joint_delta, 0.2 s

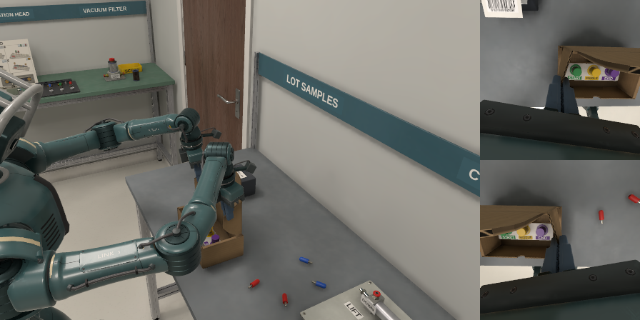R joints 92 14 -81 68 -97 94 40, 574 -52 178, 14 3 -99, 24 -97 1, 2. L joints 83 28 -65 77 -106 102 33, 572 165 178, 14 -2 -99, -20 -98 0, 2. Torso joints 403. Base. Camera 194 -849 864, 40 77 -50, 89 -45 2

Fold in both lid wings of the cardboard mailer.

R495516491571463481638498 L490521490572475478628498 B500500500
